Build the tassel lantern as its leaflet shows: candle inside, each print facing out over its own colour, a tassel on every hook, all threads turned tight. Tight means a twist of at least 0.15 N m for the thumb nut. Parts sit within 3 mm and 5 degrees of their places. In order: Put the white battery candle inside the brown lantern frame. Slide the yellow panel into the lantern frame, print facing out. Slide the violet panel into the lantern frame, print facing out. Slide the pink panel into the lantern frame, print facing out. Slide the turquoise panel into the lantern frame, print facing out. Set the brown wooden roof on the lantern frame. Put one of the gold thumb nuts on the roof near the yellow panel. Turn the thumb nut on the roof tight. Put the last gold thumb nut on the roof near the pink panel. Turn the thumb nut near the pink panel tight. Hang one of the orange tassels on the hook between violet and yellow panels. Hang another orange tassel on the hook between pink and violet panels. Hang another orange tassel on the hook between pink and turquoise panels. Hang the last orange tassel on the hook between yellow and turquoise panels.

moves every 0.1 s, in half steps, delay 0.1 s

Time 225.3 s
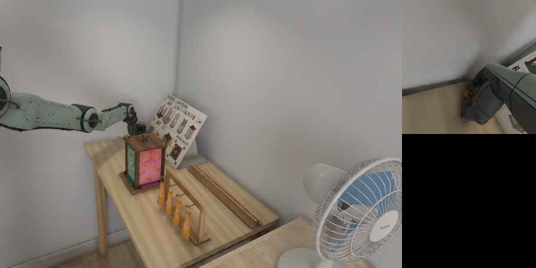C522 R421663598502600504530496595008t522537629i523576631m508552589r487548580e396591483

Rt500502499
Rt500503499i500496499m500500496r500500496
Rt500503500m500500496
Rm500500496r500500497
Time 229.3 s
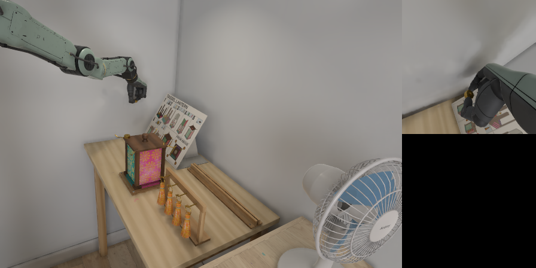C522 R421605598502600504530496595008t523537628i524575630m508554575r487552568e396537482

R500476498e500462500
R500484500e500464502
Re500480500
R500498500
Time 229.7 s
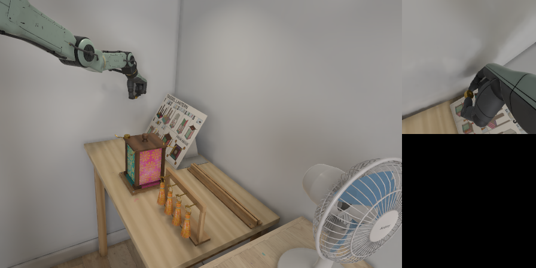C522 R421600598502600504530496595008t523537628i524575630m508554575r487552568e396529483

hold
hold
hold
R509500483502494500500
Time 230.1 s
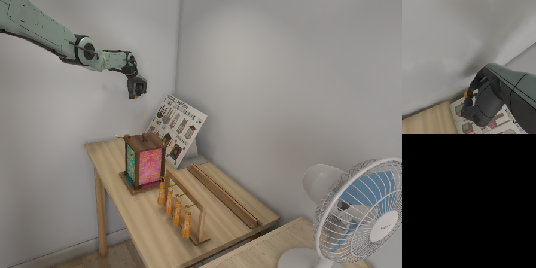C522 R421600598502600504530496595008t523537628i524575630m508554575r487552568e396529483

R518502467502488500500
R528506448500484500500
R534504439500478500500
R535506429500474502500
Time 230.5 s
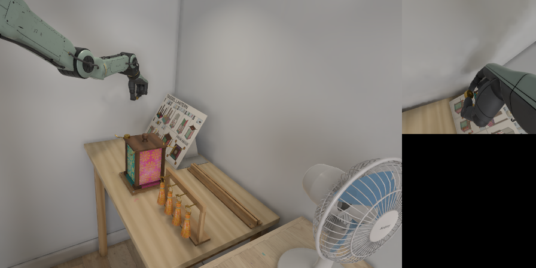C522 R424601592502600505523495597008t523537628i524575630m508554575r487552568e398540475

R543508419498472502500
R551510410498468500500
R552510404500464500500
R553508402500464502500
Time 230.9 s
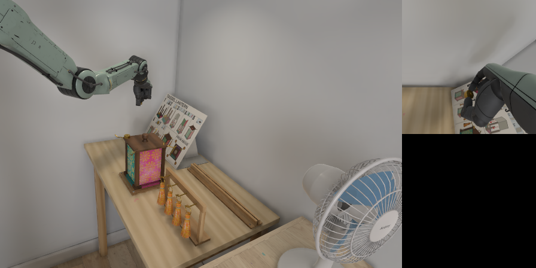C522 R433602575501600505502495600008t523537628i524575630m508554575r487552568e404554462

R553510402498464502500
R555510402498464502500
R554510404498464502500
R554510404498464502500
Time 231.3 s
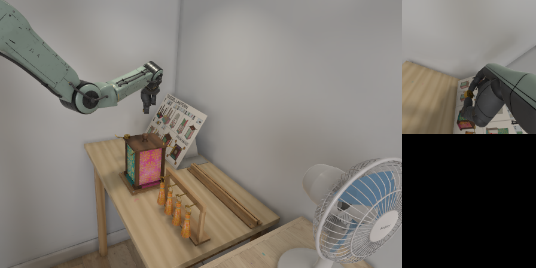C522 R444604554500600506475494597008t523537628i524575630m508554575r487552568e411561450

R553510402498464502500
R553510402498464502500
R553508402498464502500
R555508402496464499500
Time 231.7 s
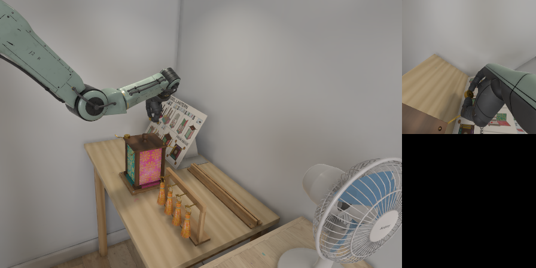C522 R456607533498600505450495586008t523537628i524575630m508554575r487552568e419562443

R555510402496464499500
R552510404498464502500
R550508407498466502500
R548506413498468502500
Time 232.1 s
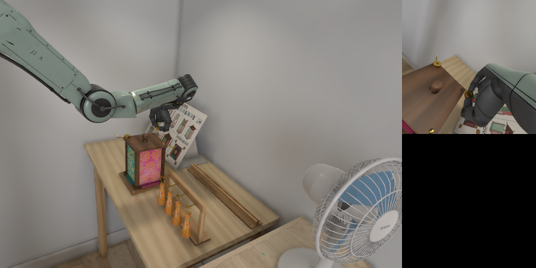C522 R467609512497600504429495570008t523537628i524575630m508554575r487552568e428560437

R537506430498474502500
R527504452498482500500
R513502474
hold
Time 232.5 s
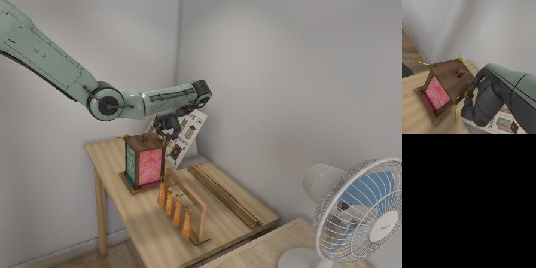C522 R475610497496600504417495555008t523537628i524575630m508554575r487552568e435556434

R500500500
R500500500498500500500
hold
R496506491
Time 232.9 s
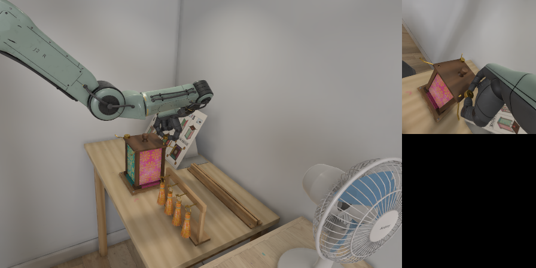C522 R476610496496600503416495554008t523537628i524575630m508554575r487552568e435556434

R491512484
R491514484
R496512491
R498512498
